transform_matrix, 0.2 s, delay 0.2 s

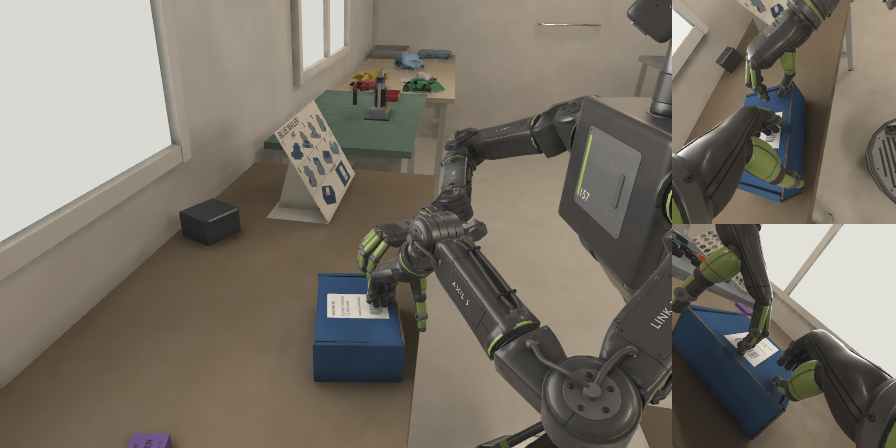R 462 -80 902, 48 24 -85, 76 36 53, 17, tips 16 32 124, 21 64 126, 4 65 125, -12 65 122, -28 67 109. L 419 35 899, -8 4 -100, -50 87 7, 82, tips 15 2 125, 21 -96 125, 4 -93 125, -12 -96 122, -28 -95 107. Base. Camera 538 766 1435, 1 -90 -44, -100 -1 0
right matrix: -0.435 0.762 0.479 0.462 0.900 0.365 0.237 -0.080 0.006 0.535 -0.845 0.902; gripper: 0.017; thumb: 0.016 0.032 0.124; index: 0.021 0.064 0.126; middle: 0.004 0.065 0.125; ring: -0.012 0.065 0.122; little: -0.028 0.067 0.109
left matrix: -0.866 -0.495 -0.076 0.419 -0.499 0.866 0.043 0.035 0.044 0.075 -0.996 0.899; gripper: 0.082; thumb: 0.015 0.002 0.125; index: 0.021 -0.096 0.125; middle: 0.004 -0.093 0.125; ring: -0.012 -0.096 0.122; little: -0.028 -0.095 0.107
base: 0.000 0.000 0.000

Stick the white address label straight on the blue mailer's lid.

right matrix: -0.430 0.770 0.471 0.462 0.903 0.363 0.231 -0.092 0.007 0.525 -0.851 0.936; gripper: 0.093; thumb: 0.018 -0.023 0.118; index: 0.021 0.086 0.125; middle: 0.004 0.085 0.125; ring: -0.012 0.086 0.122; little: -0.028 0.087 0.109
left matrix: -0.866 -0.492 -0.087 0.416 -0.497 0.866 0.051 0.046 0.051 0.088 -0.995 0.941; gripper: 0.096; thumb: 0.015 0.012 0.123; index: 0.021 -0.106 0.124; middle: 0.004 -0.107 0.125; ring: -0.013 -0.107 0.122; little: -0.028 -0.105 0.102
